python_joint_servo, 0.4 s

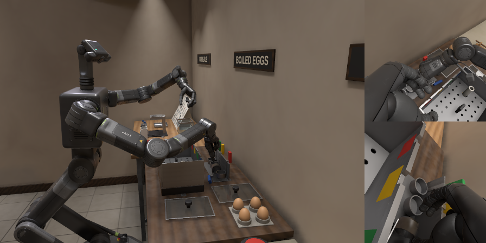R joints 62 13 -48 64 64 -67 -50, 620 -26 852, 25 -6 -97, 20 98 -1, 42, tips 15 18 124, 24 76 126, 7 75 125, -10 40 66, -21 39 60. L joints 87 45 -58 87 108 -78 35, 502 131 1113, -41 -54 -74, -88 43 18, 29, tips 15 -25 125, 24 -69 126, 6 -69 125, -10 -40 66, -21 -39 60. Torso joints 270. Base. Camera 289 -1274 1368, 13 96 -24, 99 -14 -2
right.servo_j([1.088, 0.221, -0.837, 1.122, 1.112, -1.175, -0.876])
right.gripper.move(0.042)
right.move_thumb(0.015, 0.018, 0.124)
right.move_index(0.024, 0.076, 0.126)
right.move_middle(0.007, 0.075, 0.125)
right.move_ring(-0.010, 0.040, 0.066)
right.move_little(-0.021, 0.039, 0.060)
left.servo_j([1.518, 0.794, -1.008, 1.527, 1.884, -1.363, 0.603])
left.gripper.move(0.029)
left.move_thumb(0.015, -0.025, 0.125)
left.move_index(0.024, -0.069, 0.126)
left.move_middle(0.006, -0.069, 0.125)
left.move_ring(-0.010, -0.040, 0.066)
left.move_little(-0.021, -0.039, 0.060)
torso.move(0.270)
base.move(0.000, 0.000, 0.000)

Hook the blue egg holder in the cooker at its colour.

right.servo_j([1.092, 0.184, -0.843, 1.063, 1.099, -1.142, -0.896])
right.move_middle(0.007, 0.076, 0.125)
right.move_ring(-0.010, 0.040, 0.067)
right.move_little(-0.021, 0.039, 0.059)
left.move_index(0.024, -0.069, 0.125)
left.move_ring(-0.010, -0.040, 0.065)
